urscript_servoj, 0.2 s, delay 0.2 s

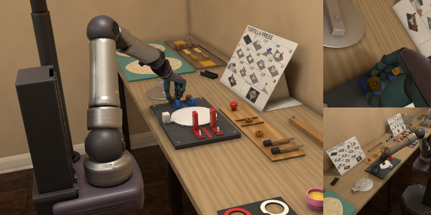R joints -74 34 -23 88 -4 27 28, 407 485 46, -1 -1 -100, 84 54 -1, 28, tips 15 25 124, 23 68 125, 6 67 125, -10 41 59, -22 40 53. Torso joints 581. Base. Camera -15 -1067 682, 21 90 -39, 96 -26 -7
servoj([-1.2938, 0.5905, -0.4095, 1.5435, -0.0725, 0.4652, 0.4942])
rq_move(181)
set_thumb([0.015, 0.025, 0.124])
set_index([0.023, 0.068, 0.125])
set_middle([0.006, 0.067, 0.125])
set_ring([-0.010, 0.041, 0.059])
set_little([-0.022, 0.040, 0.053])
set_torso([0.581])
set_base([0.000, 0.000, 0.0000])

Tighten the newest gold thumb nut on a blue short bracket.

servoj([-1.1246, 0.5509, -0.2243, 1.5684, -0.0266, 0.3973, 0.2333])
rq_move(234)
set_thumb([0.016, 0.043, 0.120])
set_index([0.023, 0.059, 0.123])
set_middle([0.006, 0.058, 0.123])
set_ring([-0.010, 0.041, 0.065])
set_little([-0.021, 0.039, 0.058])
set_base([0.000, 0.000, 0.0001])
